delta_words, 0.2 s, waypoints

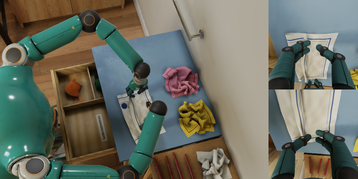R 141 1373 420, -5 100 -2, 93 6 35, 11, tips 0 -14 144, 12 15 146, -12 13 146. L 76 1374 596, -5 100 -2, 95 6 30, 15, tips 0 16 145, 12 -15 147, -12 -16 146. Base. Camera 2180, 4 91 41, 100 -5 0

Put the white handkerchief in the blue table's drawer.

R right 1 down 10 tipright 1 close 3t500500500i500499500m500499500 L right 2 down 10 ccw 2 tipleft 1 close 6t500497499i500502499m500500500 B500499500
